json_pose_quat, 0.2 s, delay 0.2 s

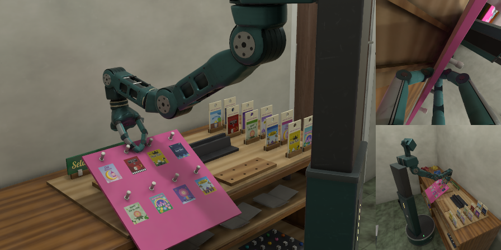R 495 -105 159, -63 39 -67, -57 35 74, 2, tips 0 -18 150, 4 2 150, -5 3 151. Base. Camera -239 1091 676, 40 -86 -30, -91 -41 -4
{"arm": {"position": [0.495, -0.105, 0.159], "rotation": [0.197, 0.443, -0.798, -0.356], "gripper": 0.002, "thumb": [0.000, -0.018, 0.150], "index": [0.004, 0.002, 0.150], "middle": [-0.005, 0.003, 0.151]}, "base": [0.000, 0.000, 0.000]}

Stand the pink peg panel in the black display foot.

{"arm": {"position": [0.498, -0.107, 0.198], "rotation": [0.193, 0.445, -0.801, -0.350], "gripper": 0.058, "thumb": [0.000, 0.022, 0.119], "index": [-0.037, -0.021, 0.092], "middle": [0.039, -0.022, 0.090]}}
